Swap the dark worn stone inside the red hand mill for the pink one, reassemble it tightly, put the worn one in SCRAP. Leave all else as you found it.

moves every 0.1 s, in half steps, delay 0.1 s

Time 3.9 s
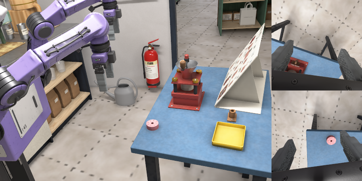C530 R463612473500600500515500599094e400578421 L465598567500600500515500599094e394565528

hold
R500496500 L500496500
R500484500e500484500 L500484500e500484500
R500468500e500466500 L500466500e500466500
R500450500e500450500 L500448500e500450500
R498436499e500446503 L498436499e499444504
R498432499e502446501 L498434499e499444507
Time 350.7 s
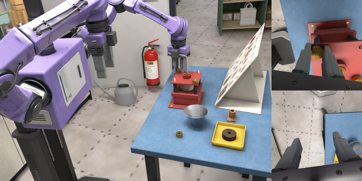C530 R469585441500600500522500597066e414553382 L539642543500600501578500438025e473561589

L497498500500560500500
L497498500500560500500
L497496500500560500500
L497496500500560500500
L497496500500560500500
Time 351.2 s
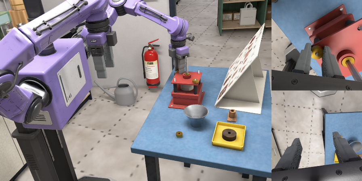C530 R469585441500600500522500597066e414553382 L539642543501600501543500410025e474566592

L497496500500558500500
L497496500500548500500
L497498500500486500500
hold
hold
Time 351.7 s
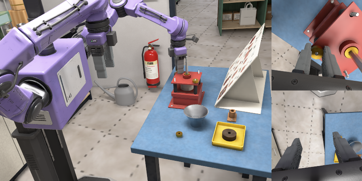C530 R469585441500600500522500597066e414553382 L539642542501600500522500402025e475568594

hold
hold
L500498500500526500500
L500498500500546500500
L500498500500546500500
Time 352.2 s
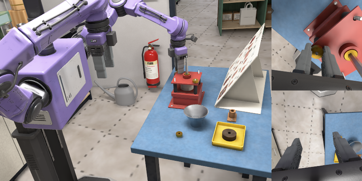C530 R469585441500600500522500598066e414553382 L539642542501600500523500403024e474567593

L500498500500528500500
hold
hold
hold
L500498500500464500512e500496497
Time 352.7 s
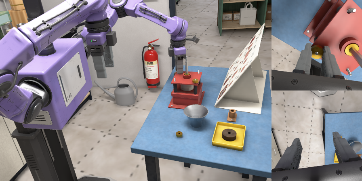C530 R469585441500600500522500598066e414553382 L539642542501600500508500400024e475569594

L499498502500424500500
L499500502500392500500
L500500500500384500500
L500500500500384500500
L500498500500382500500
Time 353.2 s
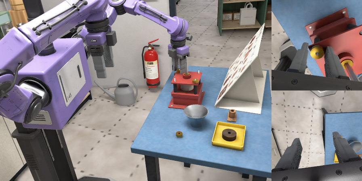C530 R469585441500600500522500597066e414553382 L539642543501600501564500424036e474565591

L500500500500382500500e492464467
L500500500500382500500
L498500499500382500500
L500498500500382500500
L498498499500382500500e493466454
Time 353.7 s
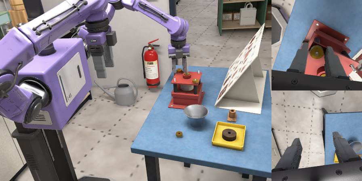C530 R469585441500600500522500597066e414553382 L539642542500600501600500502036e472556583

L500498500500388500500
L500500500500422500500
L499500502500460500500
L500500500
hold
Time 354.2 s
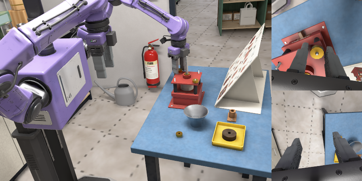C530 R469585441500600500522500597066e414553382 L538642542500600501580500560036e471550575

hold
L500478500
L500458500500500500500
L502442504500496500500
L505446510500490500500
L518464531500478500500
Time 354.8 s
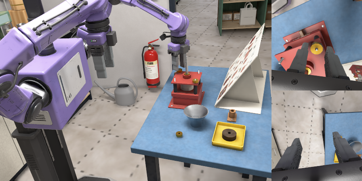C530 R469585441500600500522500597066e414553382 L539636543500600501580500560036e469549575

L535484551500468500500
L545508571499460502500
L551524579500456500500e528528511
L551538579500454500500
L551542579500454500500
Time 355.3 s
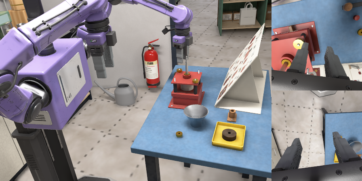C530 R469585441500600500522500597066e414553382 L545633553499600500564501577036e470550576

L549546577500452500500
L548548576501452498500
L548552573501452498500
L547556570501454498500
L546560569501454498500
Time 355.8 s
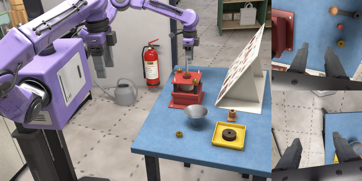C530 R469585441500600500522500597066e414553382 L556643570499600500533501594036e478559577

L543562567501454498500
L540566564501454498500
L537570558500454497500
L530568545500460497500
L520558528498468499500
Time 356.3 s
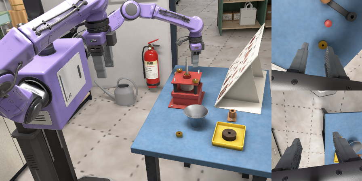C530 R469585441500600500522500597066e414553382 L566657585499600500498500600036e488573577

L509536514500482500500
L503516505
L502504501501498498500
L500500500
hold
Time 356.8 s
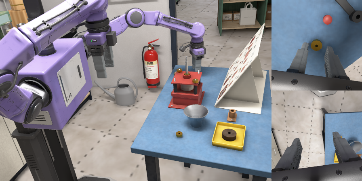C530 R469585441500600500522500597066e414553382 L568665588499600500484500599036e491581576

hold
L500516500
L500532500
L498544499
L501542498
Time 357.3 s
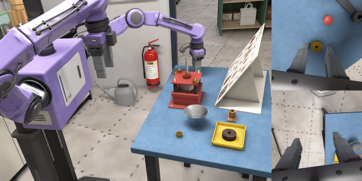C530 R469585441500600500522500597066e414553382 L568667588500600500484500599036e491582576

L500530500
L500514500
hold
hold
L500498500500500500464
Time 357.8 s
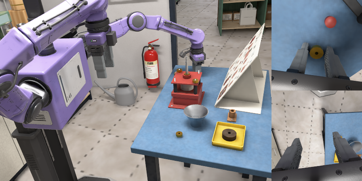C530 R469585441500600500522500597066e414553382 L568673588500600500484500599036e492585576

hold
hold
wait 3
L500482500
L500462500500498500500
L498446496500490500500
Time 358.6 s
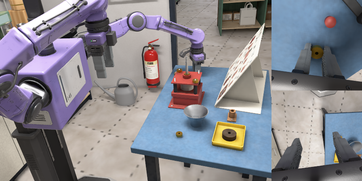C530 R469585441500600500522500597066e414553382 L568672588499600500484500599026e492585576

L498442490499480502500
L496436478500468500500
L495430466500462500500
L493428454500456500500
L491430447499456502500
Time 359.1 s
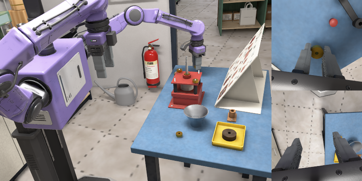C530 R469585441500600500522500597066e414553382 L568660585500600500468500595026e490576574

L492436440499454502500
L490442435500454503500
L490446433502454501500e485458466
L490448430500454500500
L489448427500456500500
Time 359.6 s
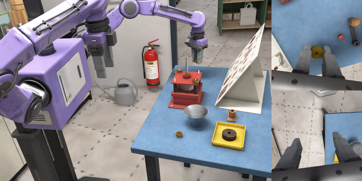C530 R469585441500600500522500597066e414553382 L566646573499600500438500578026e486566567

L488452426500456500500
L486456424499456502500
L488460423500454500500
L488464423499454502500
L487466420500454500500
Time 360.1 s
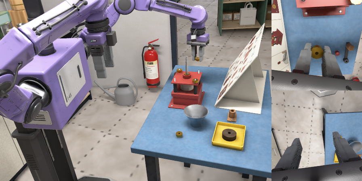C530 R469585441500600500522500597066e414553382 L563636556500600500415500553026e483558558

L486472419500454500500
L487480417500456500500
L489496427500458500500
L492512440500464500500
L493530462500474500500
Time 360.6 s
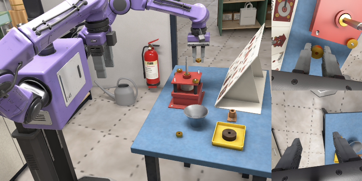C530 R469585441500600500522500597066e414553382 L561630539500600500402500522026e480555546

L497536482
L498528496497494500500
hold
hold
hold
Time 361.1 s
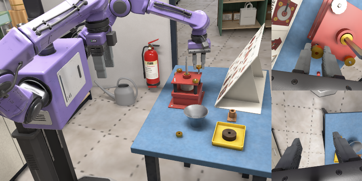C530 R469585441500600500522500597066e414553382 L560636534500600499400500509026e480556543

hold
L501500498
L501504498
L501506498501500498500
L500510500
L500510500
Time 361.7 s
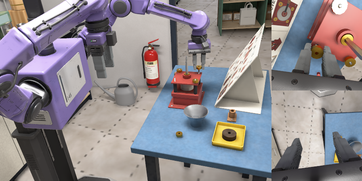C530 R469585441500600500522500597066e414553382 L560636534500600499400500509026e480556543

L499512502
L499512502
L499516502
L500500500
hold
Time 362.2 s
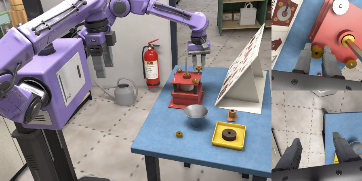C530 R469585441500600500522500597066e414553382 L560637534502600500400502509026e480556542

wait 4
L500502500
hold
L502502501
hold
L500502503
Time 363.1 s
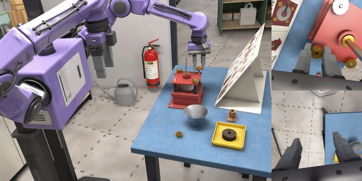C530 R469585441500600500522500597066e414553382 L560637534501600500400501509026e481556542

hold
L497504503
hold
L496500499
L497498497
hold
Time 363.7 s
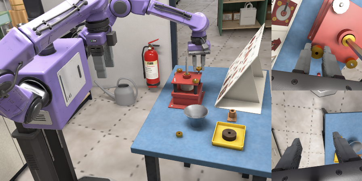C530 R469585441500600500522500597066e414553382 L560638534501600499400501509026e480556543

L497498495
hold
L500498494
hold
L501498496
hold
L501500498
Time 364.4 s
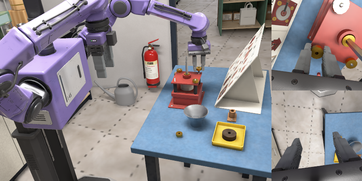C530 R469585441500600500522500598066e414553382 L560638534501600500400501509026e481556542

hold
L498500499
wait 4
L498502499
L498506499
L498510499
L498512499
L500512497
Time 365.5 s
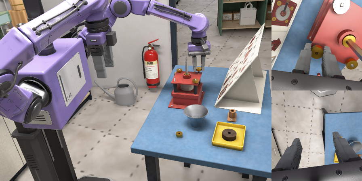C530 R469585441500600500522500597066e414553382 L560639534501600500400501509026e481557542

L500512497
L500512497
L498514499
L498516499
L500500500
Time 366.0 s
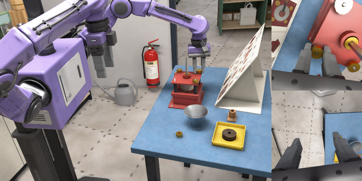C530 R469585441500600500522500598066e414553382 L560641534501600500400501509025e481557542

L498500499
hold
hold
hold
hold
L498500496499546502500
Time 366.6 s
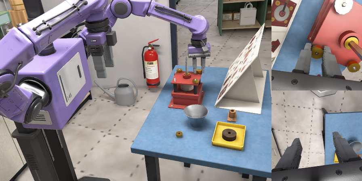C530 R469585441500600500522500597066e414553382 L560641534501600500400501510025e481557542

L498500496499592502500
L497500497499628502500
L498500499500636500500
L500500500500638500500
L500500500500638500500
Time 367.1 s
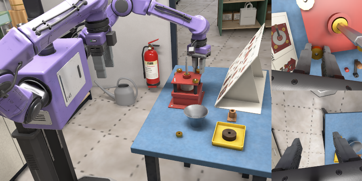C530 R469585441500600500522500597066e414553382 L560641534500600500432500574024e482557547

L501500498500638500500
L501500498500636500500
L501500498500636500500
L503500497500636500500e510518546
L503500497499638502500
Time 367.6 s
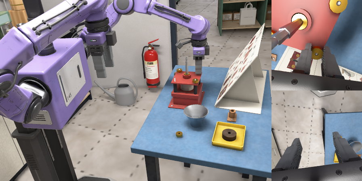C530 R469585441500600500522500598066e414553382 L560641534500600500528500596024e484559556

L501500496499638502500
L501500496499638502500
L501500496497636500500
L500500494497636500500
L500500494497638500500
